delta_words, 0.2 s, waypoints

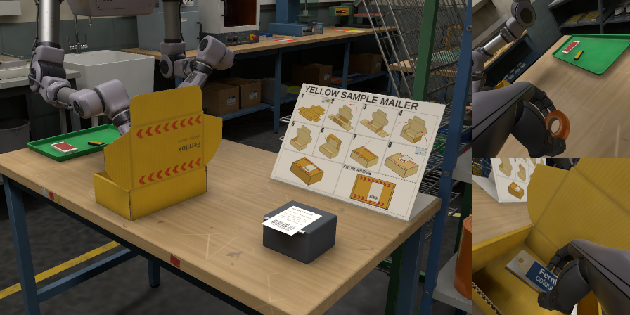R -227 467 1205, 2 100 -1, 82 -2 -57, 40, tips 16 18 124, 23 72 125, 5 72 125, -13 72 122, -32 67 110. L -156 410 1629, 9 99 9, 79 -13 60, 46, tips 15 -13 124, 23 -74 125, 5 -74 126, -12 -66 121, -32 -67 110. Base. Camera 1342, 0 33 94, 100 0 0

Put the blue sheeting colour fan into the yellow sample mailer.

R right 1 down 42 away 1 tipaway 0 close 14t502523495i499489498m500493499r500496500l500500500 L right 0 close 15t502477496i499513498m500511497r500500500l500500500 B500500500
